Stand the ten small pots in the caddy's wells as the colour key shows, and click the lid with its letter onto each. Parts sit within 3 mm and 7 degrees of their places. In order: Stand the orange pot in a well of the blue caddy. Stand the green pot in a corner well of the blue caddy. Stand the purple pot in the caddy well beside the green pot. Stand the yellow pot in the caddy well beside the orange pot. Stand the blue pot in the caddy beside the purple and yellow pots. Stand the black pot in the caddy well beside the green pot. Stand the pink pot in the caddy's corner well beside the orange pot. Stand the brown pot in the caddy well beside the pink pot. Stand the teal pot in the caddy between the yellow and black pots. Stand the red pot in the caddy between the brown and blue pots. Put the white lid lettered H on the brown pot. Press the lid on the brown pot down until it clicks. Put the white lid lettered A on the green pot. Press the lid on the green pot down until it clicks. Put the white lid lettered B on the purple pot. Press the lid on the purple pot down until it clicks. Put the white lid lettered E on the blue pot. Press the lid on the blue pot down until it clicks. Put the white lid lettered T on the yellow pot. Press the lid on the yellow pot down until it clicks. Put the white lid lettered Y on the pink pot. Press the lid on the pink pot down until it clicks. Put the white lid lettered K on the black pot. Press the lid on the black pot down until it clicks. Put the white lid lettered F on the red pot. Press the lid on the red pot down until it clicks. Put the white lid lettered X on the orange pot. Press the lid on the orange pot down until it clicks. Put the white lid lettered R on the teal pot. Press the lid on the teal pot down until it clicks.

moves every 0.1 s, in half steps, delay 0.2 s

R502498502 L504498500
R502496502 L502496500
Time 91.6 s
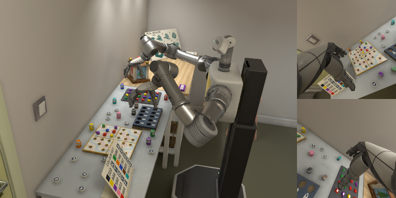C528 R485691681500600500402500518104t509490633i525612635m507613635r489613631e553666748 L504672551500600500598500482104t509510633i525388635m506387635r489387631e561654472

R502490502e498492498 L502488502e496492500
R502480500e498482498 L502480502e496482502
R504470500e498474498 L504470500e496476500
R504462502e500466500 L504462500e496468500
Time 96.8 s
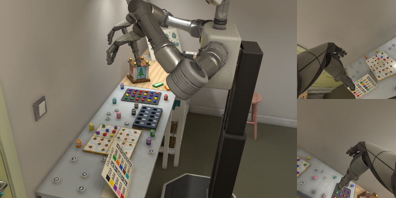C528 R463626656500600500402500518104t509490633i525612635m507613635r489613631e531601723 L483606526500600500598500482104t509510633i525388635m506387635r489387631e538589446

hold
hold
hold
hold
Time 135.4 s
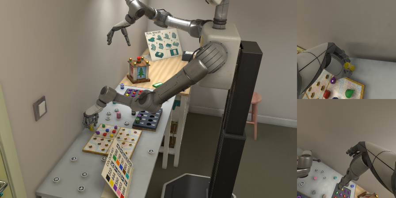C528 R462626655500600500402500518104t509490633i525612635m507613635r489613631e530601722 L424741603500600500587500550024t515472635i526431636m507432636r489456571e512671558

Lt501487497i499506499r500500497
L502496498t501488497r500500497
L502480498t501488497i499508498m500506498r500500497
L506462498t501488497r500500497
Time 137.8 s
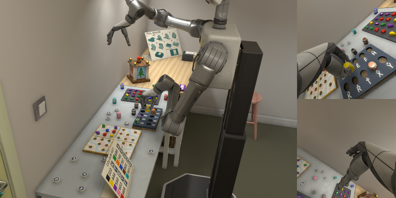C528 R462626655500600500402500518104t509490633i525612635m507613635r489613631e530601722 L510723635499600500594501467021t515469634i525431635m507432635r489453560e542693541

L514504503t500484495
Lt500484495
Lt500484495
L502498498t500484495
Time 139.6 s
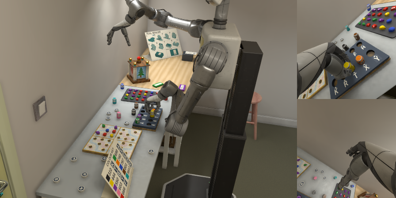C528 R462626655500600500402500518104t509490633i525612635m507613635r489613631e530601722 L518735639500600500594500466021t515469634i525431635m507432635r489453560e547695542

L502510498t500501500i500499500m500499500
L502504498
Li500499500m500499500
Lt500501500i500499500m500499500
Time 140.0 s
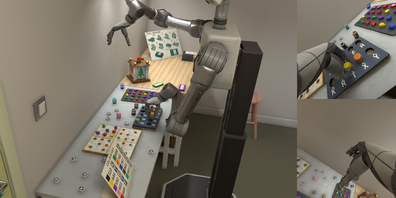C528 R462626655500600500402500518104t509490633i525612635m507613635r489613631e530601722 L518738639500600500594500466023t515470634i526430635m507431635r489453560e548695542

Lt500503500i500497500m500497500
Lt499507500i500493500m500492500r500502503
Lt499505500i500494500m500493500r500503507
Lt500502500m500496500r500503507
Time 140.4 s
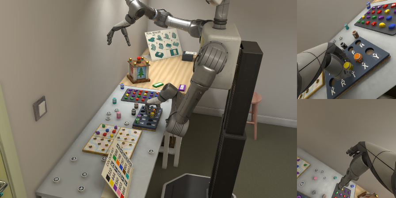C528 R462626655500600500402500518104t509490633i525612635m507613635r489613631e530601722 L518739639500600500594500466027t515472634i526428635m507429635r489453560e548695542

Lr500501506
R504500494498500500500 Lr500500504
R505506484490500498500 Lr500500503
R509514472480502497500e502516500
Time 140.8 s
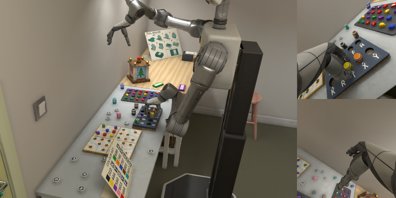C528 R462626655500600500402500518104t509490633i525612635m507613635r489613631e530601722 L518739639500600500594500466038t514476634i526423635m507422635r489456567e548695542

R512522457468506493500e504524502
R517526443456508490500e508540506
R523526431443510487500e512552505
R531522423433516481500e518560509
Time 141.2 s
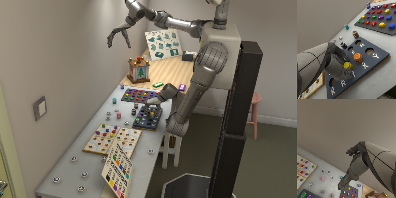C528 R463629651502599489402504519104t509490633i525612635m507613635r489613631e531604722 L518739639500600500594500466037t514476634i526422635m507422635r489456571e548695542

R534512416421522473500e522568507
R536498416408528466500e530578507
R533478424400534454500e536582506
R525462441391540443500e546590506
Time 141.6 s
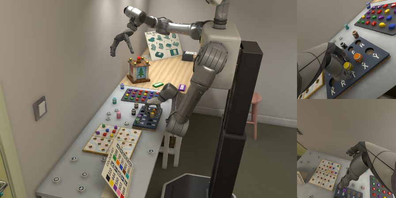C528 R470633632511580440407529522104t509490633i525612635m507613635r489613631e534616724 L518739639500600500594500466037t514476634i526422635m507422635r489456571e548695542

R512448465383546431500e556596504
R496438500376552419500e566598501
R476440539372552408500e574598499
R458456580365552398500e584598494
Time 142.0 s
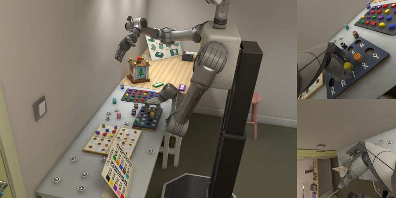C528 R474625618508520402429570509104t509490633i525612635m507613635r489613631e543634725 L518739639500600500594500466037t514476634i526422635m507422635r489456571e548695542

R443486623359554390500e594596490
R439528661355554388500e603592485
R446578687349552389500
R465630702345554391500
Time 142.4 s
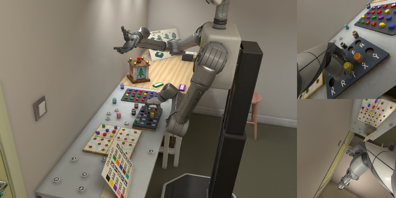C528 R463611636445441441486576437104t509490633i525612635m507613635r489613631e561653725 L518739639500600500594500466037t514476634i526422635m507422635r489456571e548695542

R495678702345558395500
R532716691346564403500
R574738671348572409500e625546464
R612742643356580418500e619530467
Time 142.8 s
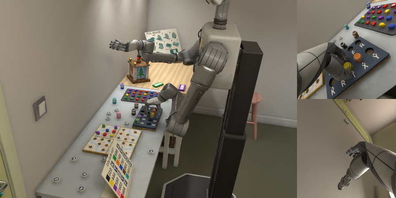C528 R453639681403492522480484403104t509490633i525612635m506613635r489613631e585668721 L518739639500600500594500466037t514476634i526422635m507422635r489456571e548695542

R629708610377584429500e601518471
R620650579405580442500e567510479
R594584552436568455500e534502491
R572538537458556464500e510498502
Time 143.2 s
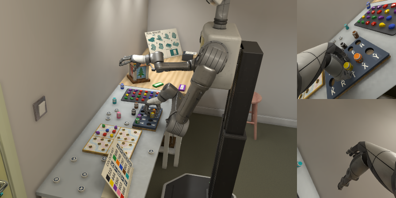C528 R475692714442577528418446480104t509490633i525612635m506613635r489613631e610675715 L518739639500600500594500466037t514476634i526422635m507422635r489456571e548695542

R557514525473546469500e498494506
R549502518479538473500e492494508
R547496512483534477500e490494508
R544494506485530479500
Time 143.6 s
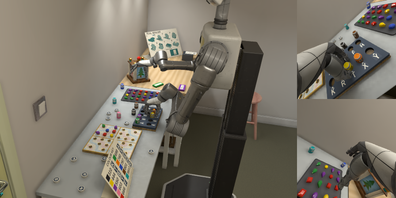C528 R492705722473595513409470530104t509490633i525612635m506613635r489613631e615674714 L518739639500600500594500466037t514476634i526422635m507422635r489456571e548695542

R540494502489524480500
R532494501491518484500
R526494501493514488500
R520494499496510490500
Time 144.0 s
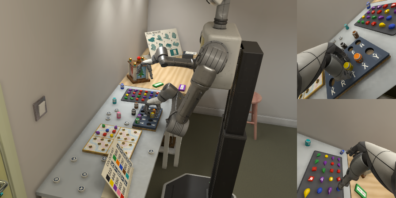C528 R503705724493600504417492555104t509490633i525612635m506613635r489613631e615674715 L518739639500600500594500466037t514476634i526422635m507422635r489456571e548695542

R512496497498506494500
hold
hold
hold
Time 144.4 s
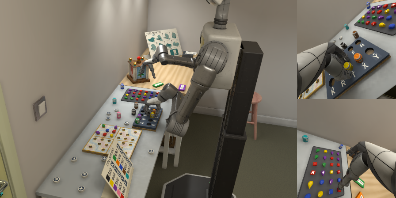C528 R508705724500600500422500562104t509490633i525612635m506613635r489613631e614673715 L518739639500600500594500466037t514476634i526422635m507422635r489456571e548695542

hold
R502496498
R502494496
hold
hold
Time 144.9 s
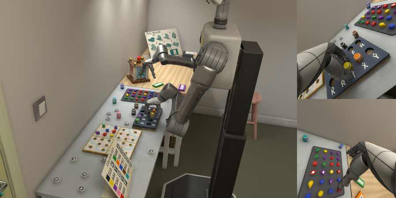C528 R508705724500600500422500562104t509490633i525612635m506613635r489613631e614673715 L518739639500600500594500466037t514476634i526422635m507422635r489456571e548695542

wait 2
Rr500493501
Rr499465497
Ri501500500r499436471
Rr500443450
Rr500472448
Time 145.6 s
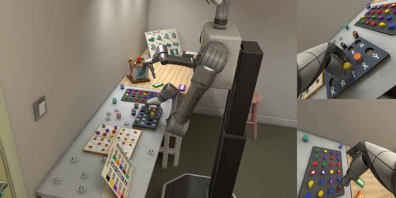C528 R508705724500600500422500562104t509490633i525612635m506613635r488599632e614673715 L518739639500600500594500466037t514476634i526422635m507422635r489456571e548695542

Rr501494474
Rr502499491
Rr501501496
R498500500t501505501i500496501m500497500r500501496 L502492498
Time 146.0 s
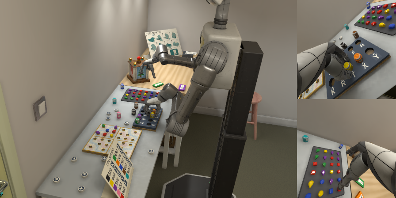C528 R508704724500600500422500562104t509490633i526612635m506613635r489543576e614673715 L518739639500600500594500466037t514476634i526422635m507422635r489456571e548695542

R486506507t501508501i500493501m500493500 L500478498502502502500
R471514515500502500500t502510500i500491500m500491500 L496460492e486496497
R453522526500506500500t502510500i500491499m500490500e454502504 L489444478e479494489
R439530535500508500500t502510500i500490499m500490500 L478440457e479494473
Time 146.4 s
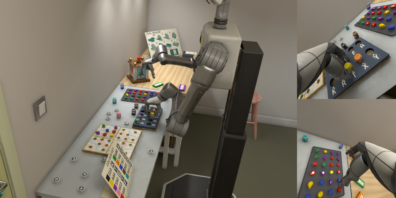C528 R506705725500600500422500562097t509495634i526608636m506609635r489543572e613674715 L518737639500600500594500465037t514476634i526422635m507422635r489456571e547695541

R430534539502510500500t502510500i500490500m500489500 L465448433e476494451
R424536541502510500500t502510500i500490500m500489500 L456460418e475492433
R422536544502512502500t502510500i500490500m500489500 L454470412e477488425
R424538543502512502500t502510500i500490500m500490500 L454476410e479484423
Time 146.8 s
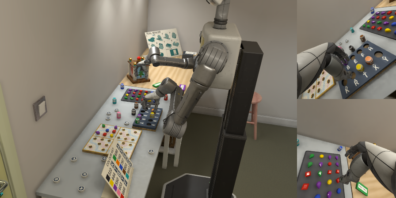C528 R496711731501600499425501566074t511506634i526596635m506598635r489543571e600675716 L514726633500600501594501465037t514476634i526422635m507422635r489456571e543694534

R424538543502512502500t502509500i500490500m500490500 L452478410e480480421
R424538543502512502500t500502500i500495500m500495500 L452478410e482476419
R426536541502510502500t500502500i500496500m500496500 L452478410e484470419
R436532537502508502500t500499500i500499500m500499500 L452478410e486468419
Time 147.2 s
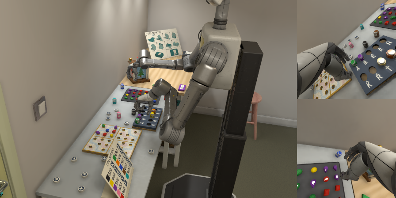C528 R477721742501600499431501573045t514520634i526581635m506582635r489543571e582675713 L502719611500600501594501465037t514476634i526422635m507422635r489456571e539690517

R447526530t500509499i499495500m500495499r500500498 L452480408e488464418
R463518522502502502500t500501500i500499500m500499500r501500500 L454482410e492460420
R477508513502502502500t500504500i500498500m500498500r501500500 L456486412e495456424
R488504505t500498500i500502500m500501500r500500501 L460492420
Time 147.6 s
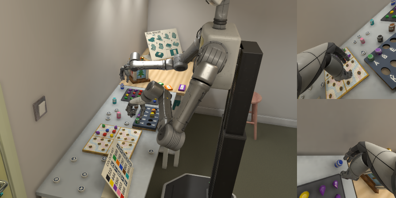C528 R462729750501600499435501576038t514523634i525577635m506578635r489543571e565672709 L491715592500600501594501465037t514476634i526422635m507422635r489456571e536684499

Rt500499500 L465502433
R500498500 L474506453
L485506471
L495504484
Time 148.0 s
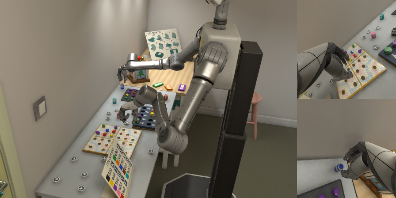C528 R458731752501600500436501577036t514524634i525577635m506577635r490543571e560671708 L482714575500600501594500465037t514476634i526422635m507422635r489456571e537675483

R502498500 L500502492
hold
L500500498
hold
